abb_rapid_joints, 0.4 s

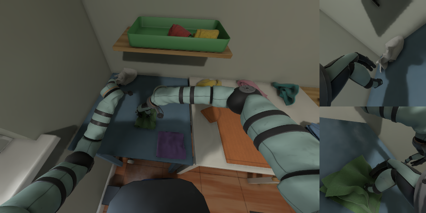R joints 86 31 -85 83 100 -42 -5, 508 64 753, 0 0 -100, 15 99 0, 25, tips 13 21 104, 17 58 105, 4 59 105. L joints 42 15 -11 93 2 -85 67, 665 234 822, 38 20 -90, -85 -32 -43, 35, tips 12 -16 104, 18 -63 106, 3 -63 105. Torso joints 173. Base. Head -3 41. Camera 189 -4 1278, 59 -4 -81, -5 -100 1
T_ROB_R: MoveAbsJ [85.6,30.9,-85.2,82.7,100.4,-42.2,-5.5], vmax, fine, tool0;
T_ROB_R: g_MoveTo 25.1;
T_ROB_R: Set_thumb [12.8,20.6,104.0];
T_ROB_R: Set_index [17.2,57.8,105.0];
T_ROB_R: Set_middle [3.6,58.8,104.5];
T_ROB_L: MoveAbsJ [41.8,15.0,-10.7,93.2,2.2,-85.1,66.6], vmax, fine, tool0;
T_ROB_L: g_MoveTo 34.5;
T_ROB_L: Set_thumb [12.3,-16.0,104.3];
T_ROB_L: Set_index [17.8,-63.1,105.7];
T_ROB_L: Set_middle [3.3,-63.2,105.4];
Set_torso [172.6];
Set_base [0.0,0.0,0.0];
Set_head [-2.8,41.2];

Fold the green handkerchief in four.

T_ROB_R: MoveAbsJ [86.2,31.9,-87.4,88.5,93.1,-40.3,3.5], vmax, fine, tool0;
T_ROB_R: g_MoveTo 44.8;
T_ROB_R: Set_thumb [13.2,13.2,104.4];
T_ROB_R: Set_index [18.1,66.1,105.3];
T_ROB_R: Set_middle [3.5,65.9,105.0];
T_ROB_L: g_MoveTo 34.7;
T_ROB_L: Set_thumb [12.4,-15.8,104.4];
T_ROB_L: Set_index [17.8,-62.7,105.6];
Set_base [0.1,0.0,0.0];
